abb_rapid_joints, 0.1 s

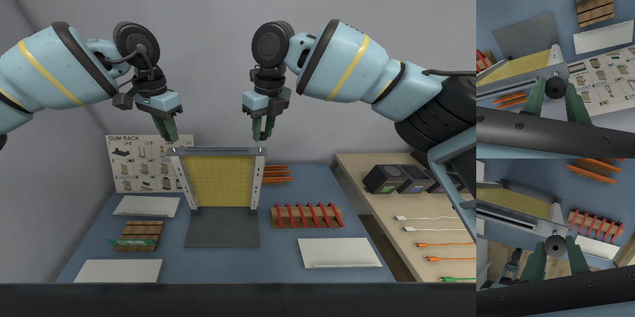R joints 113 18 -82 81 99 -102 34, 495 -69 449, 0 0 -100, 51 -86 0, 31. L joints 114 36 -84 90 -80 103 27, 492 195 448, 0 0 -100, 49 87 0, 29. Torso joints 499. Base. Head 0 43. Camera 121 0 708, 73 0 -69, 0 -100 0
T_ROB_R: MoveAbsJ [113.0,17.9,-82.3,80.7,98.8,-102.3,33.6], vmax, fine, tool0;
T_ROB_R: g_MoveTo 30.8;
T_ROB_L: MoveAbsJ [113.7,36.2,-83.5,90.4,-80.5,103.1,26.7], vmax, fine, tool0;
T_ROB_L: g_MoveTo 29.5;
Set_torso [498.8];
Set_base [0.0,0.0,0.0];
Set_head [-0.1,43.5];

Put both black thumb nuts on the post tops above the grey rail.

T_ROB_R: MoveAbsJ [112.8,18.0,-82.3,81.0,98.6,-102.2,33.8], vmax, fine, tool0;
T_ROB_R: g_MoveTo 0.0;
T_ROB_L: MoveAbsJ [113.4,36.2,-83.6,90.6,-80.7,102.9,26.8], vmax, fine, tool0;
T_ROB_L: g_MoveTo 0.0;
Set_base [0.0,-0.1,0.0];
